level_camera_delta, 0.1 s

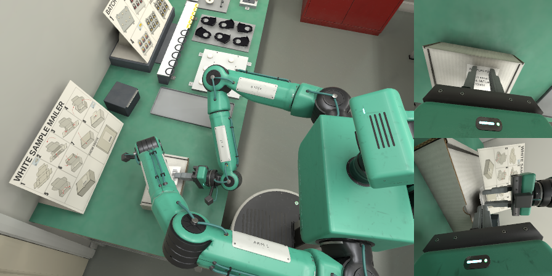R -86 1053 388, -95 26 16, -25 -97 6, 0. L -168 1061 405, 1 100 -1, 18 0 98, 30. Base. Camera 1143, 2 88 47, 100 -2 0

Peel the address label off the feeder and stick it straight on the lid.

R501500500500500500501 L500506500500500500499 B500500500
